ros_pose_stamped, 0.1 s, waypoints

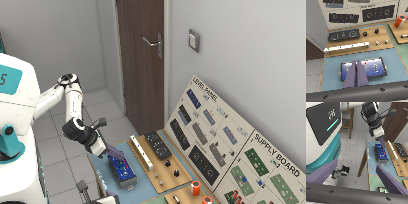R 264 -127 179, -4 79 -61, 100 5 0, 128. L 435 133 80, 62 5 -78, 9 -100 0, 4. Camera 242 -866 1056, 26 77 -58, 94 -33 -2
right_pose: {position: {x: 0.2638, y: -0.1266, z: 0.1791}, orientation: {x: -0.621, y: -0.649, z: -0.303, w: 0.318}}
right_gripper: {position: 0.1280}
left_pose: {position: {x: 0.4351, y: 0.1328, z: 0.0798}, orientation: {x: -0.944, y: -0.043, z: -0.328, w: 0.014}}
left_gripper: {position: 0.0041}

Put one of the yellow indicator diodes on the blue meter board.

right_pose: {position: {x: 0.2634, y: -0.1266, z: 0.1801}, orientation: {x: -0.621, y: -0.649, z: -0.303, w: 0.318}}
left_pose: {position: {x: 0.4352, y: 0.1326, z: 0.0797}, orientation: {x: -0.944, y: -0.043, z: -0.327, w: 0.013}}
left_gripper: {position: 0.0061}
